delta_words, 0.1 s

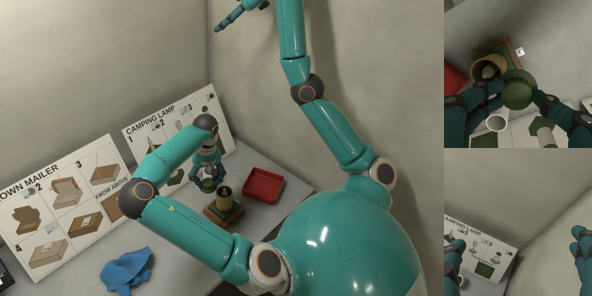R 21 443 1072, -62 60 51, 39 -33 86, 126, tips 0 -75 146, 12 74 147, -12 74 147. L -43 882 774, 0 100 0, -95 0 -30, 32, tips 0 24 145, 12 -24 146, -12 -25 147. Camera 1864, 0 69 73, 100 0 0

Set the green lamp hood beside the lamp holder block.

R left 1 tipaway 0i500500500m500500500 L left 53 down 15 near 9 cw 17 close 15t500487496i500508498m500512497
